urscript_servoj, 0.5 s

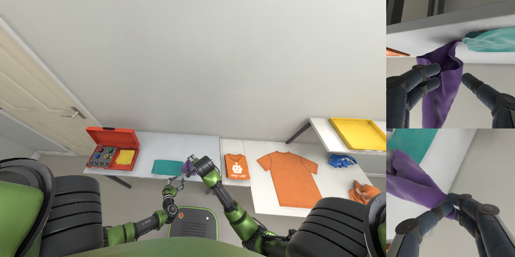R joints -41 -11 120 -7 -98 -2, 418 43 286, 63 45 -63, 41 49 77, 0, tips 0 -6 145, 12 3 147, -12 1 147. L joints -59 -30 83 -78 -69 12, 340 125 96, 80 -34 -49, 39 92 0, 30, tips 0 24 145, 12 -23 146, -12 -23 147. Torso joints 840. Base. Camera 104 7 1036, 59 5 -81, 8 -100 0
servoj([-0.7171, -0.1986, 2.0956, -0.1191, -1.7062, -0.0431]) # right
rq_move(255) # right
set_thumb([0.000, -0.006, 0.145]) # right
set_index([0.012, 0.003, 0.147]) # right
set_middle([-0.012, 0.001, 0.147]) # right
servoj([-1.0210, -0.5188, 1.4573, -1.3566, -1.2049, 0.2103]) # left
rq_move(195) # left
set_thumb([0.000, 0.024, 0.145]) # left
set_index([0.012, -0.023, 0.146]) # left
set_middle([-0.012, -0.023, 0.147]) # left
set_torso([0.840])
set_base([0.000, 0.000, 0.0000])

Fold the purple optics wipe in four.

servoj([-0.7581, -0.1841, 2.0966, -0.0120, -1.7069, 0.1385]) # right
set_thumb([0.000, 0.015, 0.133]) # right
set_index([0.012, -0.015, 0.138]) # right
set_middle([-0.012, -0.016, 0.137]) # right
servoj([-1.2603, -0.4837, 1.4250, -1.1968, -1.4576, 0.2931]) # left
set_thumb([0.000, 0.025, 0.145]) # left
set_middle([-0.012, -0.024, 0.147]) # left
set_base([0.000, 0.000, -0.0002])
